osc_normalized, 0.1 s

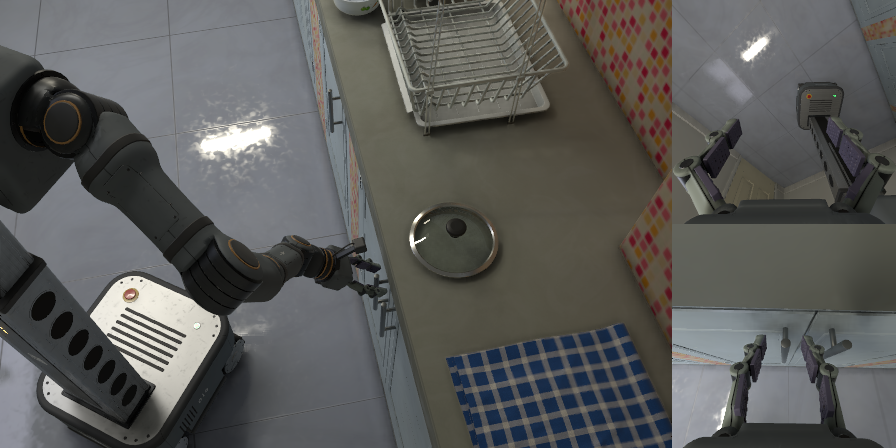R 274 -602 275, 43 -58 -69, -80 -59 0, 48. L 402 337 688, 0 0 -100, 0 -100 0, 106. Camera -321 -836 1477, 48 26 -84, 43 -90 -3

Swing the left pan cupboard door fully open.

[0.000, 0.000, 0.000, 0.000, 0.000, 0.000, 0.86, 0.000, 0.000, 0.000, 0.000, 0.000, 0.000, -1.00]
